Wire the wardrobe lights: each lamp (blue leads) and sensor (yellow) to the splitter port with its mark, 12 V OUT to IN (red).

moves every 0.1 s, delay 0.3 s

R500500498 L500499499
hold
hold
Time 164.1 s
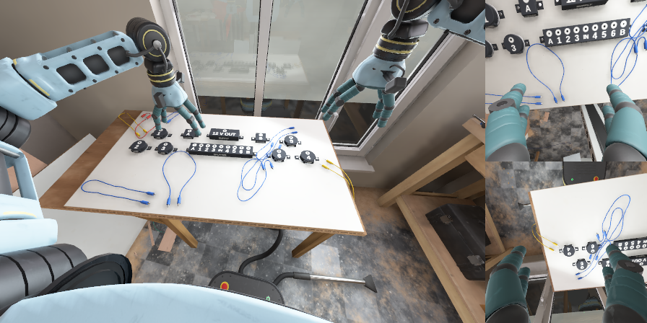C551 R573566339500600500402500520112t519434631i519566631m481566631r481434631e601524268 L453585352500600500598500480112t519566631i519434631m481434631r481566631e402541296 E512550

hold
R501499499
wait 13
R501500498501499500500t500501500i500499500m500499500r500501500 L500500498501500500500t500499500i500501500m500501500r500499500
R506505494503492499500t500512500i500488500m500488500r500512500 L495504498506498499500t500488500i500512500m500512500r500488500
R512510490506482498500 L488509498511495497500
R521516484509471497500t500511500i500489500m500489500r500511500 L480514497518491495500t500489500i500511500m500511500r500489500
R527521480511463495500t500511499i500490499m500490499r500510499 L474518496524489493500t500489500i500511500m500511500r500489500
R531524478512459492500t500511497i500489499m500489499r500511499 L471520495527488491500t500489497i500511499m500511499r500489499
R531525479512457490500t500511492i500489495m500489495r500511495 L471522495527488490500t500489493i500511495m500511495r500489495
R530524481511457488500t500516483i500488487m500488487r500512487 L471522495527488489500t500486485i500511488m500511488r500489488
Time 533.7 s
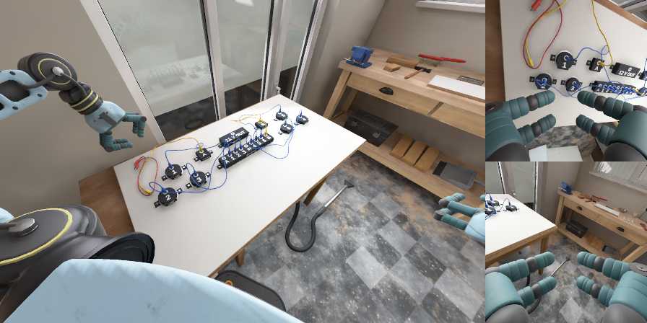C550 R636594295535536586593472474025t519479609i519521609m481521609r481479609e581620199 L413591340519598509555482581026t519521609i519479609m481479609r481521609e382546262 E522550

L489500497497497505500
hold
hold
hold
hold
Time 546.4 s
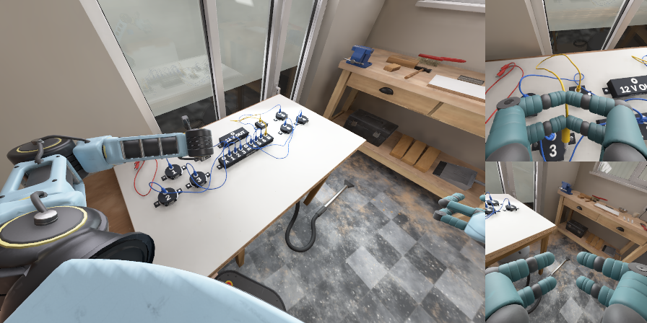C550 R635594295535536586593472474025t519479609i519521609m481521609r481479609e580620199 L457612363459560569586500551000t519504608i519495608m481494607r481506607e407573309 E522550

Re499499499 L540498510524500515500e598447534
L531506513523500513500e594461521
Re502502500 L519521518519500511500e575493508
L508533517512500506500
L500537514
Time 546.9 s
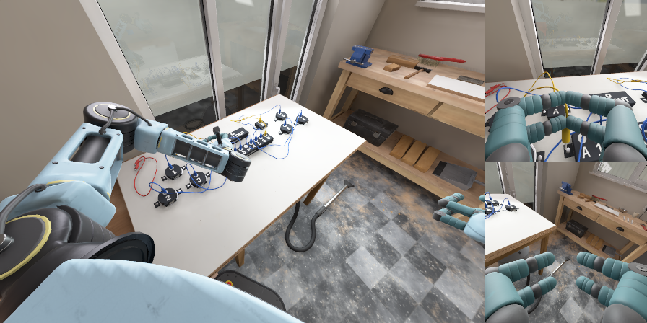C550 R635595295535536586592472474025t519479609i519521609m481521609r481479609e580620199 L474611366452526584587500550000t519504608i519495608m481494608r481506607e433560324 E522550

L496528508
L495517503498500500500
L497508500
hold
hold
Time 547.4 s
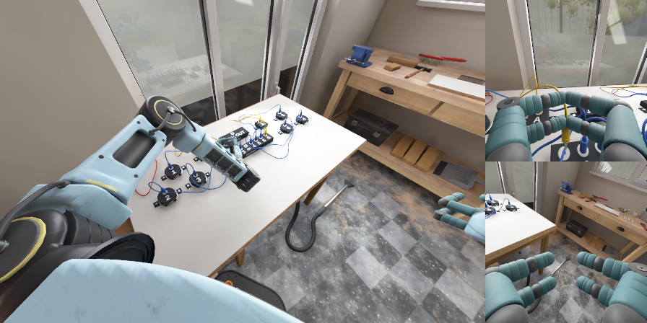C550 R635594295535537586593472474025t519479609i519521609m481521609r481479609e580620199 L478621374450504586586499550000t519504608i519495608m481494608r481506608e454563326 E522550

hold
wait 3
L498500499
hold
hold
L499500499
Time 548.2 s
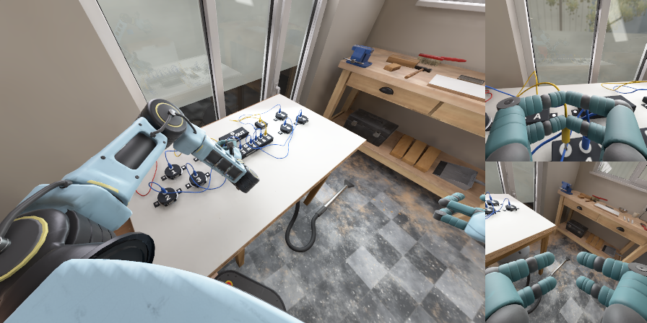C550 R635594295535536586593472474025t519479609i519521609m481521609r481479609e580620199 L478622374450505586587500550000t519504608i519495608m481494608r481506608e454563326 E522550

hold
hold
L499501501
L500501504
L501502507
L503504506
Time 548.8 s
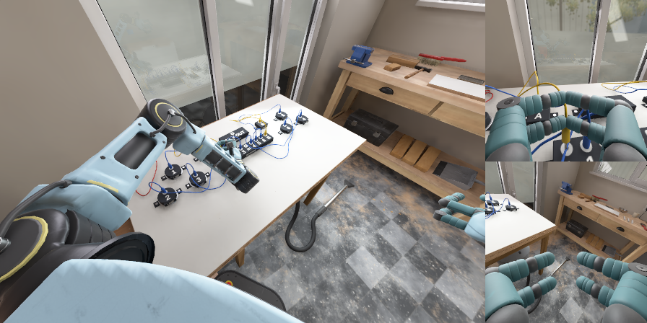C550 R635594295535536586593472474025t519479609i519521609m481521609r481479609e580620199 L478622373450505586586500550000t519504608i519495608m481494608r481506608e454563326 E522550

L503506503
L502508501
L500508500
hold
L498503500
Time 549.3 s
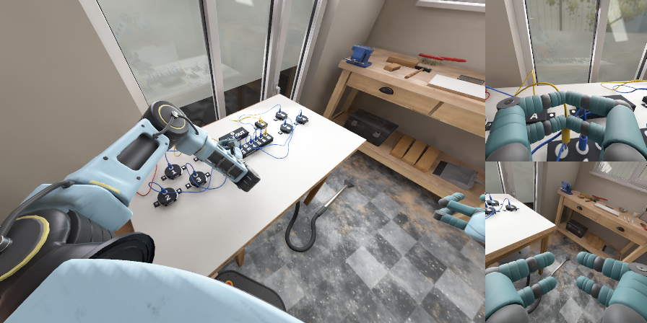C550 R635594295535536586593472474025t519479609i519521609m481521609r481479609e580620199 L479624375450505586586500550000t519504608i519495608m481494608r481506608e455565325 E522550

L495501500
L492501499
L489500499
L488500499
L487500499
